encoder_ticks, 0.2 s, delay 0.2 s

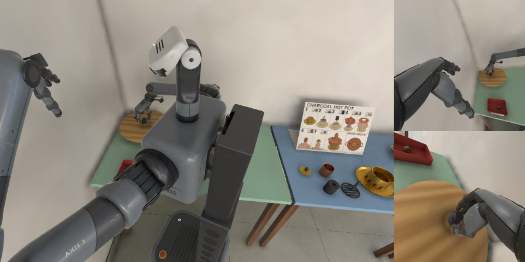R joints 7 63 -14 96 90 -61 -50, 518 -377 852, -1 -1 -100, 56 83 -1, 39, tips 17 19 123, 26 74 124, 6 74 124, -13 40 67. L joints 37 96 26 129 131 -76 32, 361 150 1380, 0 -33 -94, -77 61 -21, 96, tips 17 13 122, 29 -106 123, 6 -107 125, -18 -107 121. Torso joints 695. Base. Camera -133 415 1678, 25 -69 -68, -92 -38 5
2131,2768,1883,3143,3074,1353,1484,39,17,19,123,26,74,124,6,74,124,-13,40,67,2468,3135,2342,3521,3540,1184,2414,96,17,13,122,29,-106,123,6,-107,125,-18,-107,121,695,0,0,2048

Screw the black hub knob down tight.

2132,2768,1883,3142,3074,1353,1483,14,17,31,122,26,66,124,6,68,124,-13,41,66,2469,3136,2342,3521,3541,1184,2414,96,17,13,122,29,-106,123,6,-107,125,-18,-107,121,695,0,0,2048
